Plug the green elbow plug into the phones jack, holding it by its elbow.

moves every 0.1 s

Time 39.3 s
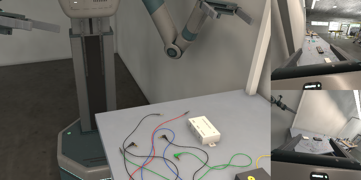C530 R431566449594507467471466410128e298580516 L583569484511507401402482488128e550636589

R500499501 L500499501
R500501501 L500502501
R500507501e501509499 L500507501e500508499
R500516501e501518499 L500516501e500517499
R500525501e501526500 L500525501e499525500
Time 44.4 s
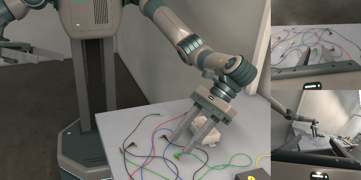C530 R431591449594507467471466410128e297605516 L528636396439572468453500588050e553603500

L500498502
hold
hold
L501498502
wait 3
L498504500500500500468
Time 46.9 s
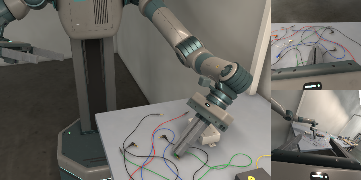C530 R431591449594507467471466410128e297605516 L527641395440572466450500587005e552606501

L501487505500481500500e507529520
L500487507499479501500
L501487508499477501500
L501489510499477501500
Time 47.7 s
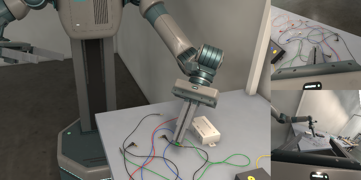C530 R431591449594507467471466410128e297605516 L528635400464572441414500552005e557624516

L506499512500477500500e493520513
L507500512500477500500
L508502511500477500500
L509502510499477500500
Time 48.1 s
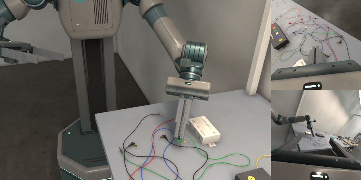C530 R431591449594507467471466410128e297605516 L530635404481572433404500527005e555631520

L510502510499476500500
L510502509499476500500
L510503509500476500500e489508500
L510503508500477500500e495502499
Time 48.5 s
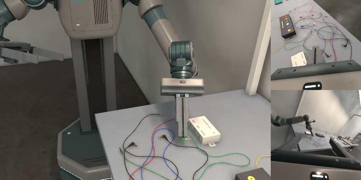C530 R431591449594507467471466410128e297605516 L533636406499572430400500501005e551635522

L511504507500477500500e501497497
L513503507500479500500e508492497
L513504507500482500500e516486497
L513503506500488500500e520485500
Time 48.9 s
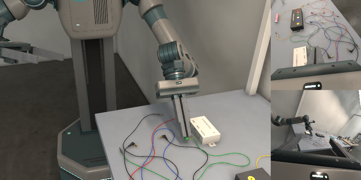C530 R431591449594507467471466410128e298605516 L536638408517572432403500476005e553633521

L513503505e519487502
L509502504e513492503
hold
hold
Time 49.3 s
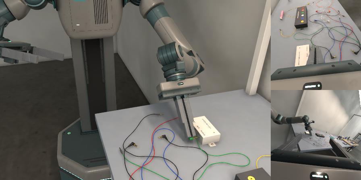C530 R431591449594507467471466410128e297605516 L539639410520572434404500471005e558630522

hold
L502499501500499500500e503497499
L503500502500498500500e506495499
L504500502e509493500
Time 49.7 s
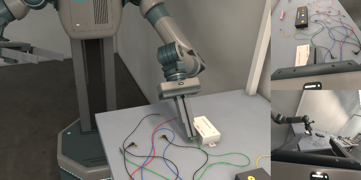C530 R431591449594507467471466410128e297605516 L540638410521572434405500470005e559629522

L504500502e510492501
L504499502e511491501
L504499502500500501500e511491501
L506498502e512491502
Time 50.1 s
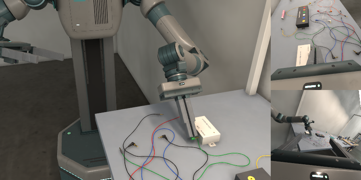C530 R431591449594507467471466410128e297605516 L541639410522572434405500469005e563626522

L506499503e511491502
L506499503e509493503
L507499503
L507499503
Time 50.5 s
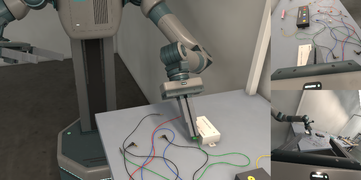C530 R430591449594507467471466410128e297605516 L542639410520572434405499470005e566624523

hold
hold
hold
hold
L502499501500499499510
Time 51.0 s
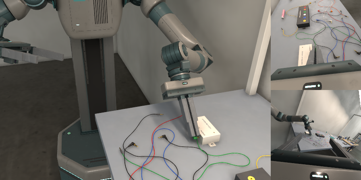C530 R430591449594507467471466410128e298605516 L543639410520572434405499470005e566624524

L501499501500499499505
L501498501
L502496501
L501492498
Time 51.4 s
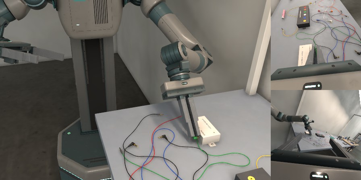C530 R431591449594507467471466410128e298605516 L543639410521572434405499470009e566624523

L500488494
L494489491
R501499501 L486494489e492492485
L483502491e494492488
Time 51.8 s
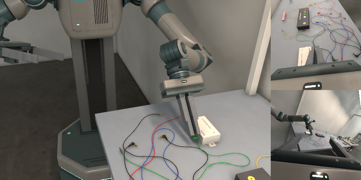C530 R431591449594507467471466410128e298605516 L541636408521572434405500469009e564622520

L486506494e498494493
L492510499500501500500e501498499
R501499502 L498510502
L502507502500502500500
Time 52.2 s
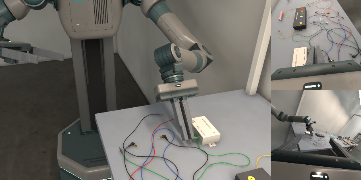C530 R431591449594507467471466410128e298605516 L537639406521572434405500470009e564620519

L504504502
L505501502
L505500503
L505499503
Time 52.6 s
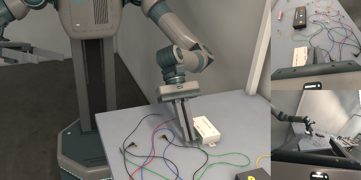C530 R431591449594507467471466410128e298605516 L539640406520572434404500471009e566621520

L506499503
L507499503
L508499503
L509499503
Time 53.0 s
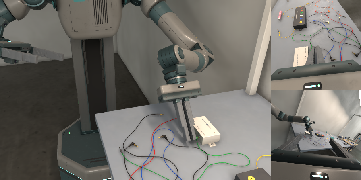C530 R430591449594507467471466410128e298605516 L539640407519572433404499472008e566621521

R501499502 L511499503
L512499504
L513499504
hold
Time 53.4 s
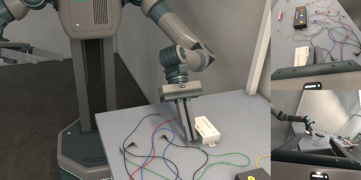C530 R430591449594507467471467410128e297605516 L540640407519572433404499472008e567621522

hold
hold
L497499499500498498519
L484498497
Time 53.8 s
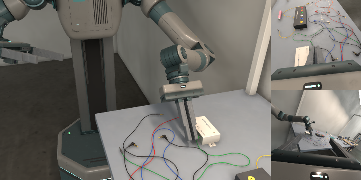C530 R430591449594507467471466410128e297605516 L539640407517572433404498473023e567621521

L476490499
L463480504e487486478
L460467512e494478478
R498499501 L465459518e505467480
